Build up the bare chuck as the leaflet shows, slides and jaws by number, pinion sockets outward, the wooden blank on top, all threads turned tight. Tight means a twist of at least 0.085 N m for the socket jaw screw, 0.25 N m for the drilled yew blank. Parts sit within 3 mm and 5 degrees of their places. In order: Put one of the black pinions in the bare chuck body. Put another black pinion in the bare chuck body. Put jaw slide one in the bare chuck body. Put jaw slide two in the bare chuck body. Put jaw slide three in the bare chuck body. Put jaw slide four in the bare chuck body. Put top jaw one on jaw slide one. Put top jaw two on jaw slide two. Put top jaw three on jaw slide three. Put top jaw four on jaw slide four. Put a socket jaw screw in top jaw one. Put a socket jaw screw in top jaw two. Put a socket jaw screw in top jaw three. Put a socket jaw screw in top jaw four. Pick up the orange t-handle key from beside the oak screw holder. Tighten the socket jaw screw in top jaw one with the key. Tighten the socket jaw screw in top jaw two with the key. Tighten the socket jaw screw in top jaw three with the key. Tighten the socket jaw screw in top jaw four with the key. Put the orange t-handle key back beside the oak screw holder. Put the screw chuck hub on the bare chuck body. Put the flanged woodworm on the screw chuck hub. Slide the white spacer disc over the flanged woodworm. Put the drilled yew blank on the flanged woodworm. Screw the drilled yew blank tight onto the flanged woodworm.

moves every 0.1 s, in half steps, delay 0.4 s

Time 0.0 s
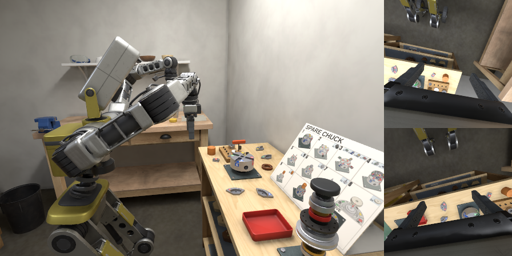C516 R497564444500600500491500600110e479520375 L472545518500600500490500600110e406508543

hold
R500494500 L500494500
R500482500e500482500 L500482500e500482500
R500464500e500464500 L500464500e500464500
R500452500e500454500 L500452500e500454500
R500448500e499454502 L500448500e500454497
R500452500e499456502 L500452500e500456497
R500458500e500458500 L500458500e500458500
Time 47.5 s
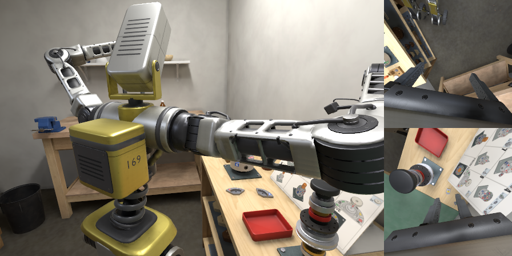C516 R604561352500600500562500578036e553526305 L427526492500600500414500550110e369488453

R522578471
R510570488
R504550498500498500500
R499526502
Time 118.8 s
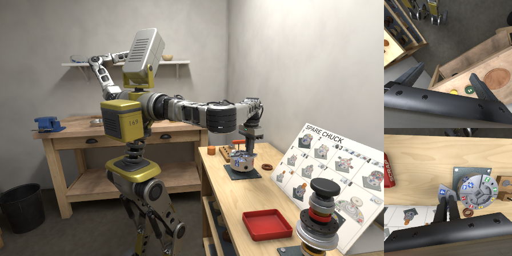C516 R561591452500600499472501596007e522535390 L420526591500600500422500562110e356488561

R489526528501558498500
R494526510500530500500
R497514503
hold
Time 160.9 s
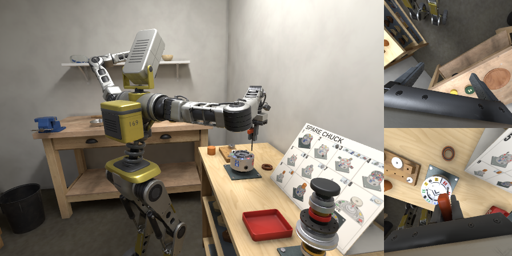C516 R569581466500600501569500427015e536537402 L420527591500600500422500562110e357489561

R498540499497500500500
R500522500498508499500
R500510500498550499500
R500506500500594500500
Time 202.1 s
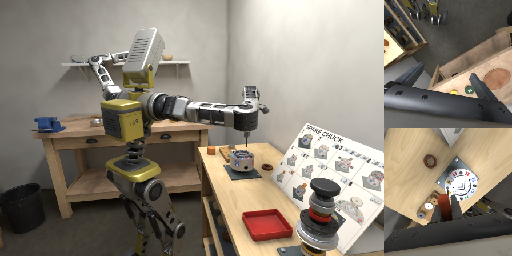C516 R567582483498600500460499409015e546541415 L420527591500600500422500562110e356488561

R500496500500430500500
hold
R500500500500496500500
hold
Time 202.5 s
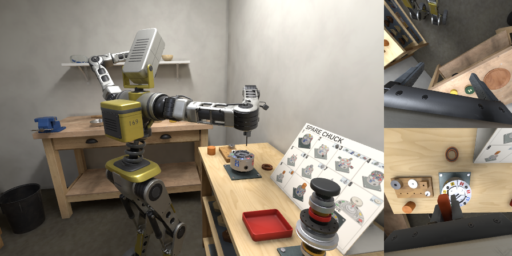C516 R567581482498600499543500410015e546540416 L420527591500600500422500562110e356488561

hold
R500524500500498500500
R499546502
R500542500
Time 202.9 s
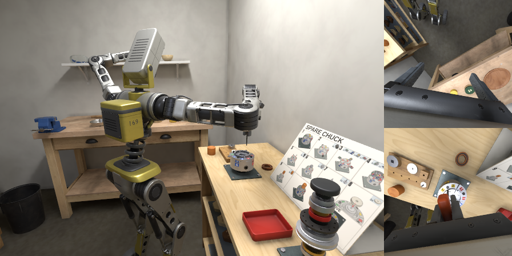C516 R567580482499600498568499427015e546540416 L420527591500600500422500562110e356488561

R500522500500508500500
R500508500501548498500
R500504500501594498500
R500504500500618500500
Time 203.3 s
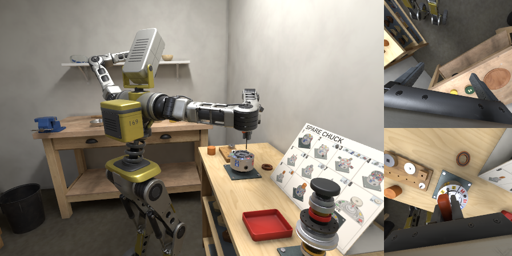C516 R567587483499600498569500428015e546541415 L420527591500600500422500562110e356488561

R500504500500622500500
R499504502500622500500
R500504500500624500500
R500504500502624501500
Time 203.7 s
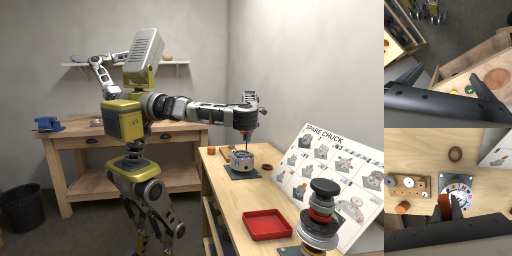C516 R567588483499600499531500405015e546541415 L420527591500600500422500562110e356488561

R500504500502624501500
R500504500499622502500
R502504501499622502500
R500504500499622502500
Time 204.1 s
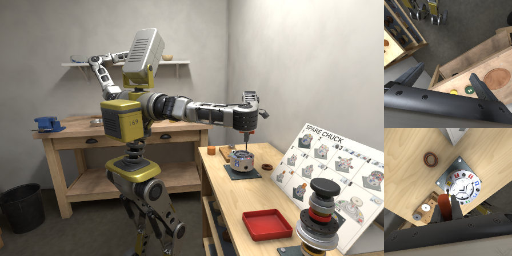C516 R567588483499600501446500416015e545541414 L420527591500600500422500562110e356488561

R500504500500624500500
R500504500500624500500
R500504500502622501500
R500504500502622501500
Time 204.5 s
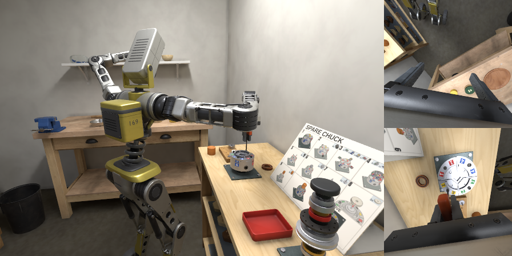C516 R567588483500600502401500489015e545541414 L420527591500600500422500562110e356488561

R500504500502622501500
R500504500500624500500
R500504500500624500500
R500504500502622501500
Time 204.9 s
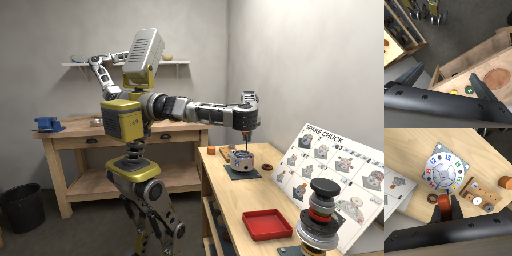C516 R567588483502600502428500570015e545541414 L420527591500600500422500562110e356488561

R500502500502614501500
R500496500502574501500
R500490500500522500500
R499488502500458500500
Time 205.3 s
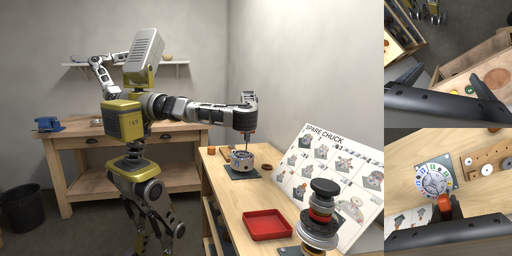C516 R567588483502600500520500598015e545541414 L420527591500600500422500562110e356488561

R500488503500410500500e500492500 Le501500498
R502492501500388500500
R502494501500384500500
R497496500499382502500
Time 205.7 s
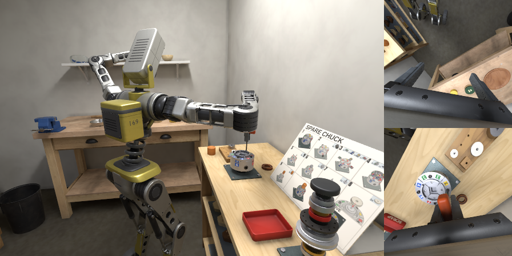C516 R567587483502600499538500592015e545541414 L420527591500600500422500562110e356488561

R499494502500382500500
R500494500500382500500
R500496500500382500500
R499496502500382500500
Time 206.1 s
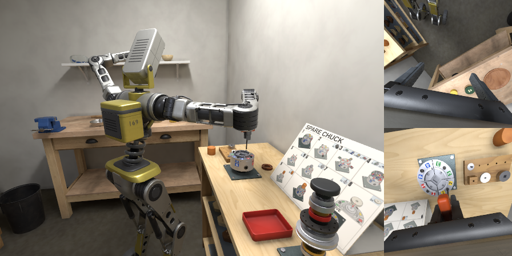C516 R567585483502600501467500594015e545540414 L420526591500600500422500562110e357488561

R499494502500382500500
R498494499500382500500
R498496499500382500500
R498496499498382499500
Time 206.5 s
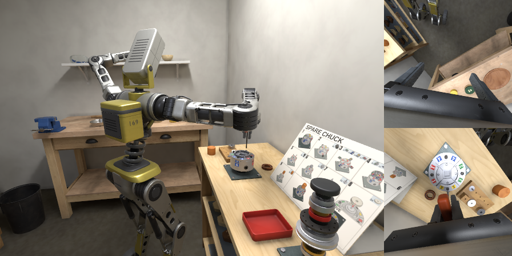C516 R567584483500600502404500527015e545540414 L420526591500600500422500562110e357488561

R500494500498382499500
R500494500500382500500
R500494497500382500500
R500494497500382500500
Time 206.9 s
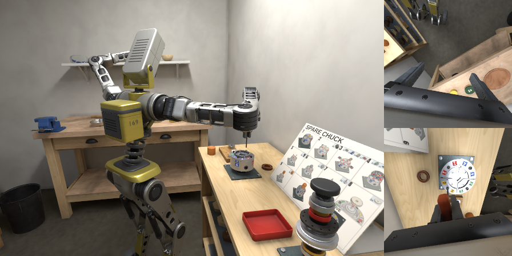C516 R567583483499600501417500444015e546541415 L420527591500600500422500562110e356488561

R500494500500382500500
R500496500500382500500e503496503
R500496500500390500500
R500496500500430500500
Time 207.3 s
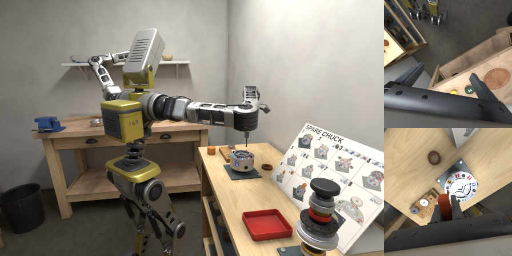C516 R567582483498600500488500401015e546541415 L420527591500600500422500562110e356488561

hold
R500500500500496500500
hold
hold
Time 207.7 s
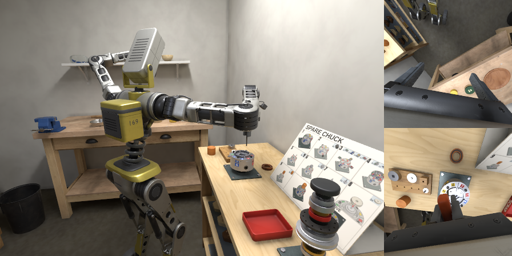C516 R567581483499600499557499418015e546541416 L420527591500600500422500562110e356488561

R501524498
R501544498499500502500
R500540500
R500522500500508500500
R498508499500550500500
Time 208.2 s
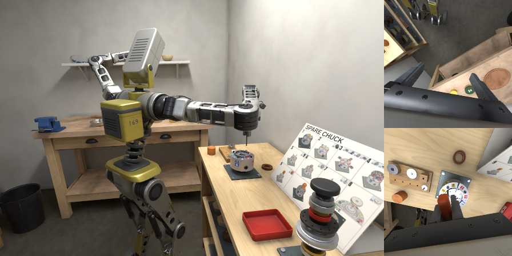C516 R567581483499600499558499419015e546541416 L420527591500600500422500562110e356488561

R498504499500594500500
R500504500500616500500
R499504502500622500500
R499504502500624500500
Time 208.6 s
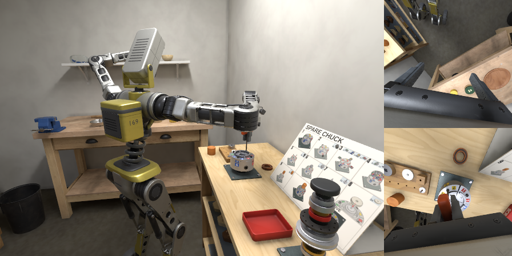C516 R567588483498600498557499418015e546541415 L420527591500600500422500562110e356488561

R499504502499622502500
R500504500500622503500
R500504500502622501500
R500504500500624500500
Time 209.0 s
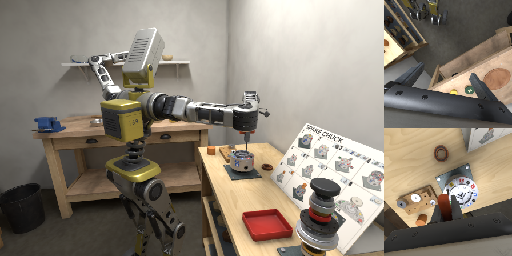C516 R567588483498600500473500404015e545541414 L420527591500600500422500562110e356488561

R499504502499624502500
R500504500499622502500
R500504500502622501500
R500504500502624501500
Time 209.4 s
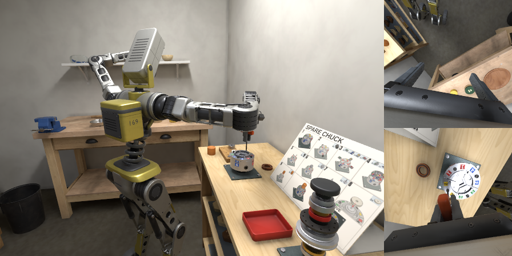C516 R567588483499600503409500459015e545540413 L420527591500600500422500562110e356488561

R500504500500624500500
R500504500499622502500
R500504500502622501500
R501504498502622501500
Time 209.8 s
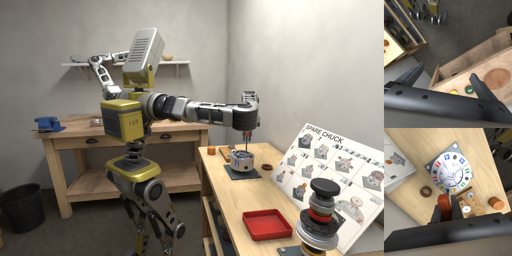C516 R567588483501600502406500535015e545540413 L420527591500600500422500562110e356488561

R500504500500622500500
R500504500500624500500
R500502500500616500500
R500496500502574501500e502494501 Le501500498
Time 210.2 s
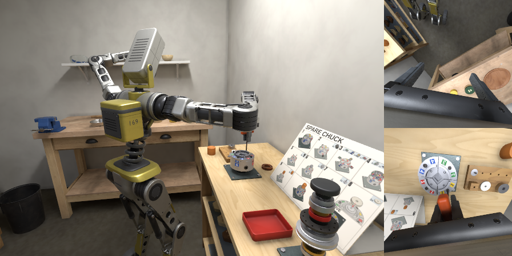C516 R567588483502600501468500595015e545541414 L420527591500600500422500562110e356488561

R500490500502522501500
R502486501500458500500
R500490500500410500500
R502494501500386500500
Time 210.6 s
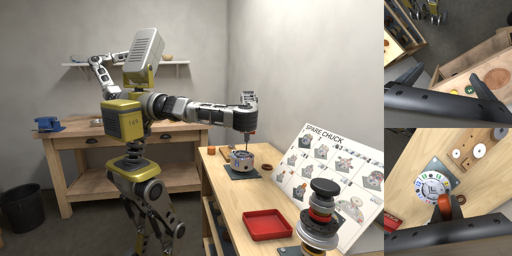C516 R567588483502600498558500582015e546541415 L420527591500600500422500562110e356488561

R502494501500382500500
R499494502500382500500
R499494502500384500500
R499494502500382500500
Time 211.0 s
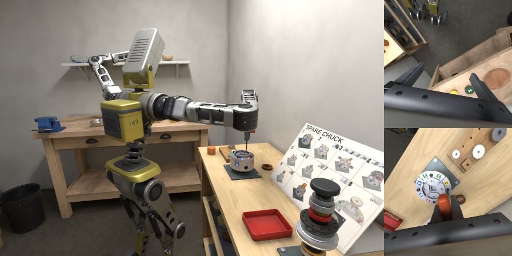C516 R568586483502600500523500597015e545540414 L420527591500600500422500562110e356488561

R499494502500382500500
R499496502500382500500
R500496500500382500500
R498494499500382500500
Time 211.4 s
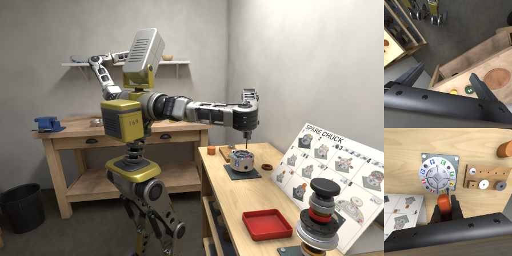C516 R567585483502600502442499581015e545540414 L420527591500600500422500562110e356488561

R498494499500382500500
R498496499500382500500
R498496499500382500500
R500494500500382500500
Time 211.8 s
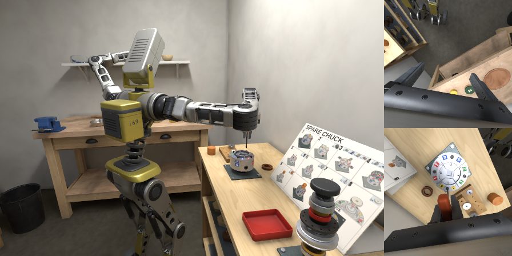C516 R567584483500600503402499519015e545540414 L420527591500600500422500562110e356488561

R500494500500382500500
R501494498500384500500e502494504 Le501500498
R501494498501384498500
R501494498501382498500
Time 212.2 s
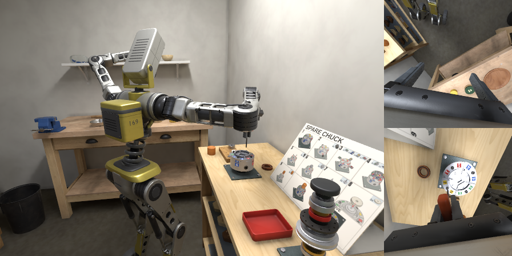C516 R567583483498600501429499430015e546541415 L420527591500600500422500562110e356488561

R498496499500390500500
R500498500500430500500
R500498500500472500500
hold
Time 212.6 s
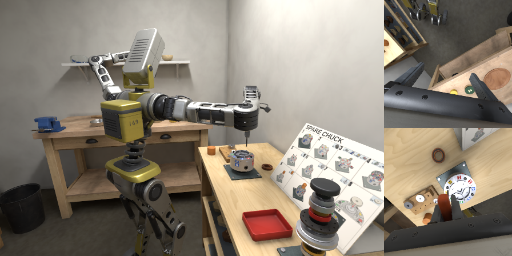C516 R567581483498600500506500400015e546540416 L420527591500600500422500562110e357488560

hold
R500524500
R500544500
R500540500
